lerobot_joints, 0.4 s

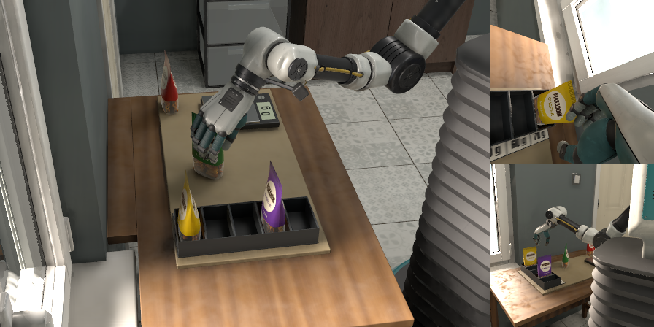R joints 33 7 82 8 -73 -26, 617 -294 200, 9 -24 -97, 94 34 0, 30, tips 15 24 124, 21 70 126, 4 69 125, -13 70 122, -28 72 109. Torso joints 339. Base. Camera 1222 621 991, -47 -65 -60, -82 58 2
{"j1.pos": 33.2, "j2.pos": 7.3, "j3.pos": 81.6, "j4.pos": 8.0, "j5.pos": -73.0, "j6.pos": -26.0, "grip.pos": 32, "thumb_x.pos": 15.3, "thumb_y.pos": 24.2, "thumb_z.pos": 124.2, "index_x.pos": 20.5, "index_y.pos": 69.8, "index_z.pos": 125.6, "middle_x.pos": 3.6, "middle_y.pos": 69.5, "middle_z.pos": 124.9, "ring_x.pos": -12.5, "ring_y.pos": 69.9, "ring_z.pos": 121.9, "little_x.pos": -27.7, "little_y.pos": 71.7, "little_z.pos": 109.2, "t1.pos": 339.3, "forward.pos": 0.0, "left.pos": 0.0, "turn_left.pos": 0.0}

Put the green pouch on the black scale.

{"j1.pos": 33.3, "j2.pos": 7.0, "j3.pos": 81.5, "j4.pos": 7.7, "j5.pos": -73.0, "j6.pos": -26.0, "grip.pos": 32, "thumb_x.pos": 14.5, "thumb_y.pos": 23.6, "thumb_z.pos": 124.2, "index_x.pos": 20.5, "index_y.pos": 69.8, "index_z.pos": 125.6, "middle_x.pos": 3.6, "middle_y.pos": 69.6, "middle_z.pos": 124.9, "ring_x.pos": -12.5, "ring_y.pos": 70.4, "ring_z.pos": 122.0, "little_x.pos": -28.0, "little_y.pos": 71.8, "little_z.pos": 109.4, "t1.pos": 339.3, "forward.pos": -36.4, "left.pos": -73.8, "turn_left.pos": 0.1}
